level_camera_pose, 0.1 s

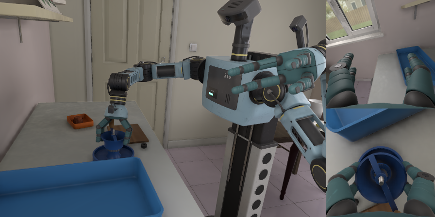R -159 406 818, -4 94 -35, -100 0 9, 85, tips 18 -49 131, 19 53 131, -19 49 131, -19 -49 130. L 178 71 417, -87 22 -43, -37 26 89, 112, tips 19 66 131, 19 -66 131, -19 -66 131, -19 66 131. Base. Camera 495, 2 31 95, 100 -7 0
R460602454496594465400500509085t500500500i500500500m500500500r500500500 L544518354413522457463526589112t500500500i500500500m500500500r500500500 B500500500

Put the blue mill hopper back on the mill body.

R460602455496594465400499509112t500478499i500518499m500522499r500477499
